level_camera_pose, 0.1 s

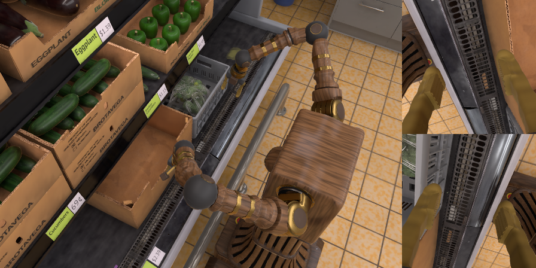R 192 1250 1155, -14 99 7, 88 15 -46, 60. L -40 1265 706, -13 99 7, -87 -15 46, 60. Camera 1493, 3 81 58, 100 -4 0
R548812539486599507588515454060 L490816427487599507413485546060

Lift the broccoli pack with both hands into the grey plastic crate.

R550812538487599506588514454060 L491815426488599507412486546060
